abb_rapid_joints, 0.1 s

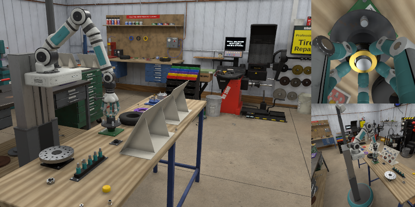R joints -14 40 121 1 19 -71, 473 107 129, 0 0 -100, 10 100 0, 40, tips 0 -29 146, 27 -9 146, 16 23 147, -15 22 147, -26 -9 147. Torso joints 936. Base. Camera 1410 -1301 670, -38 88 -27, 92 40 1
MoveAbsJ [-14.2,39.7,121.2,1.0,19.2,-71.1], vmax, fine, tool0;
g_MoveTo 39.5;
Set_thumb [0.0,-29.0,146.4];
Set_index [27.2,-9.4,146.3];
Set_middle [16.3,22.6,146.9];
Set_ring [-15.2,21.6,146.6];
Set_little [-26.0,-8.7,146.8];
Set_torso [936.1];
Set_base [0.0,0.0,0.0];

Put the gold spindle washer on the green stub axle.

MoveAbsJ [-14.1,36.7,122.4,0.6,20.7,-71.1], vmax, fine, tool0;
g_MoveTo 42.4;
Set_thumb [0.0,-31.0,146.4];
Set_index [28.9,-9.9,146.3];
Set_middle [17.8,24.1,146.9];
Set_ring [-16.8,23.2,146.6];
Set_little [-27.9,-9.2,146.7];
Set_base [-0.1,0.2,0.0];
